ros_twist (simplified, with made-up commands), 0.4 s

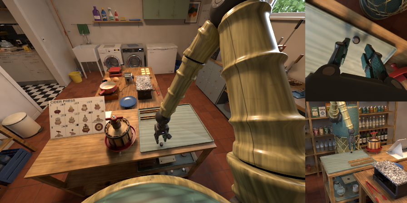R 505 -121 75, 0 1 -100, -15 99 1, 44. Base. Head -8 40. Camera 134 -12 739, 76 -11 -64, -14 -99 0

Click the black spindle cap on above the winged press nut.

twist: {linear: {x: -0.003, y: -0.005, z: -0.036}, angular: {x: 0.00, y: 0.00, z: -0.02}}
gripper: {position: 0.044}
cmd_vel: {linear: {x: 0.000, y: 0.000}, angular: {z: 0.000}}
head: {pan: 0.00, tilt: 0.00}
